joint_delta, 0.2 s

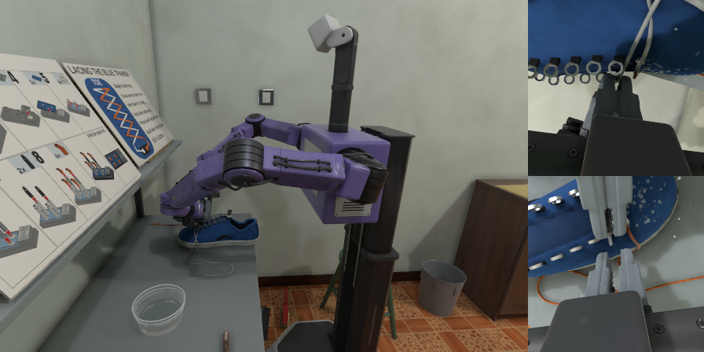R joints 103 49 62 108 -61 -60 -11, 494 -131 78, 8 35 -93, 98 -20 0, 12. L joints 104 8 45 73 21 -55 103, 505 -83 90, -26 -73 -64, 96 -20 -17, 4. Torso joints 736. Base. Camera 379 862 567, -11 -94 -31, -99 10 2

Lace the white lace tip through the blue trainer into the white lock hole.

R499482498494494502516500 L499494501497500503501496 T499 B500500500
